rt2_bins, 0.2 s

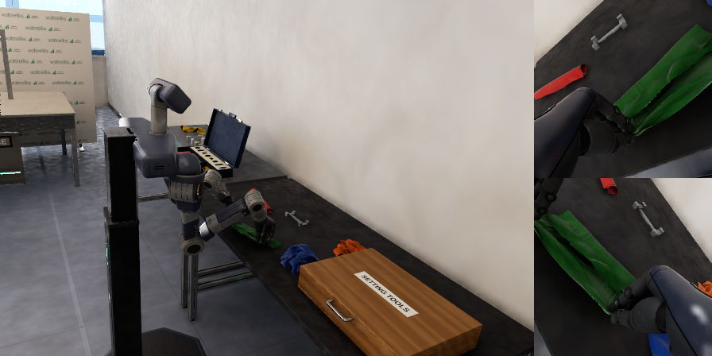R 429 -127 909, -6 -2 -100, 83 55 -7, 0, tips 16 41 126, 26 50 126, 4 48 127, -13 47 122, -28 49 110. L 370 66 908, -7 -2 -100, -98 -19 7, 0, tips 16 -41 126, 23 -55 127, 4 -48 125, -12 -47 121, -28 -49 110. Base. Camera -312 -1577 1799, 43 83 -35, 90 -43 8

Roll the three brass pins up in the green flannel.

0 135 130 135 126 130 125 255 128 128 128 128 128 128 128 128 128 128 128 128 128 128 128 132 129 135 125 130 126 255 128 128 128 128 128 128 128 128 128 128 128 128 128 128 128 128 128 128
